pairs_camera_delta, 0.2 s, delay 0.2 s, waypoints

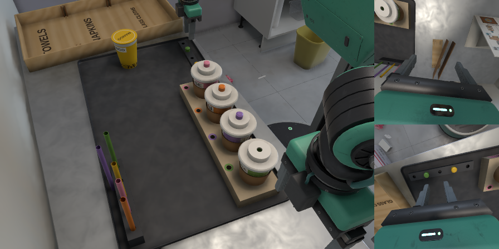R 8 -328 1124, 0 64 76, 33 72 -61, 36. L 163 128 440, 1 64 77, 35 72 -61, 99. Camera 1516, -1 -65 -76

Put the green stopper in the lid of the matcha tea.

R: position x=-7 y=+9 z=+66 rotation rx=-0.1 ry=+1.3 rz=+2.2 | L: position x=+0 y=+1 z=+0
